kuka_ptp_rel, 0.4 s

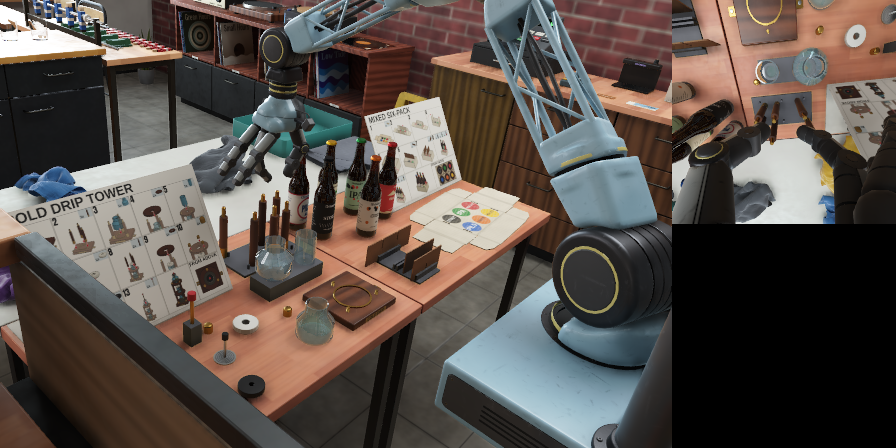R joints 19 41 23 84 -17 58 -75, 816 -46 253, 0 1 -100, 10 99 1, 35, tips 0 -30 176, 30 125 157, 0 28 178, -30 125 157. Torso joints 505. Base. Camera -95 791 772, 58 -67 -46, -72 -69 10

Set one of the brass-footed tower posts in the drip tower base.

PTP_REL {A1 -2.18, A2 1.12, A3 -3.88, A4 -0.89, A5 2.38, A6 -1.19, A7 12.79}
GRIP(34.7)
